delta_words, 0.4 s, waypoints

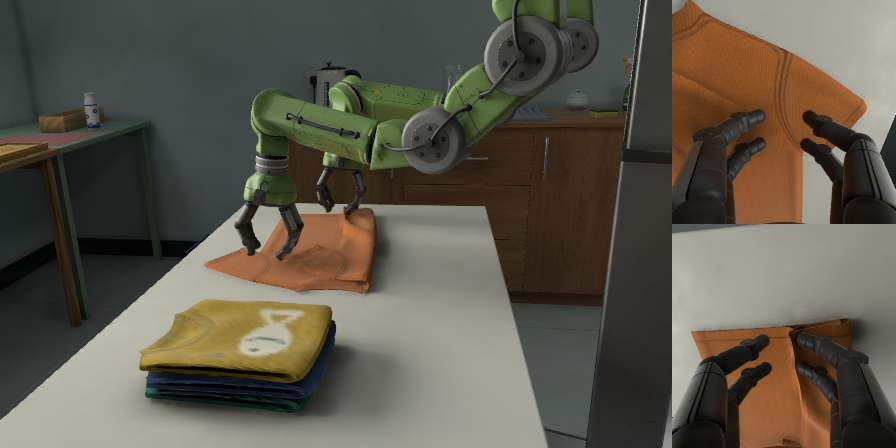R -3 379 1304, -12 99 2, 98 12 -17, 30, tips 18 -23 147, 18 23 147, -18 23 147, -18 -23 146. L -141 379 1033, -11 99 2, -98 -11 17, 40, tips 19 28 147, 18 -28 146, -18 -29 146, -18 28 147. Base. Camera 413, -1 31 95, 100 3 0

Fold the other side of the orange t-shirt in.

R left 43 up 13 away 8 tipnear 1 tipright 3 close 1t500501500i500500500m500500501r500501500 L left 38 up 15 away 4 tipnear 1 tipright 3 close 9t500497500i500503500m500503500r500497500 B500500500
